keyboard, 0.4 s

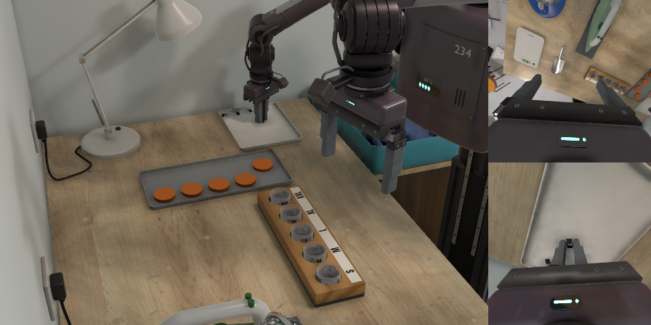R 40 956 1765, 0 100 0, -66 0 -75, 15. L 154 505 788, 0 100 0, -59 0 81, 110. Base. Camera 1774, -1 53 84, 100 1 0

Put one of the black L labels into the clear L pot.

R> x15
